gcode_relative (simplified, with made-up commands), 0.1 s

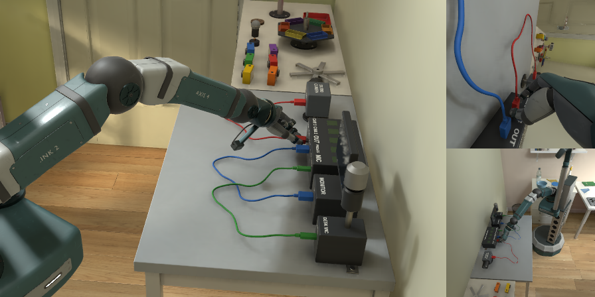R 230 809 49, 64 45 -62, -59 80 -2, 7, tips 17 33 124, 17 63 125, 7 46 62. Base. Camera 781 -328 796, -47 70 -53, 82 58 3

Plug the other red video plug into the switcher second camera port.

G91 G1 X1.7 Y0.6 Z-0.2 A0.0 B0.0 C0.0 S0.0
M100 (thumb) 0.0 1.0 -0.5
M100 (index) 0.1 -1.1 -1.0
